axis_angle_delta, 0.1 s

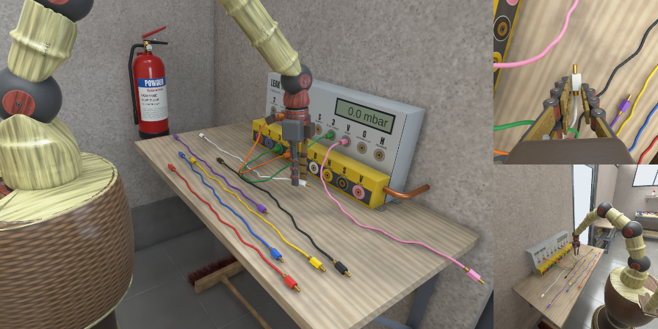R 568 -346 77, 2 -12 -99, -98 -21 0, 16. Base. Camera -184 -795 527, 69 58 -43, 66 -75 4

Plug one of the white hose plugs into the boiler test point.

position: 0.7 0.4 0.3; rotation: 0.01 0.01 1.00 10.0; gripper: 0.0
base: 0.0 0.0 0.0
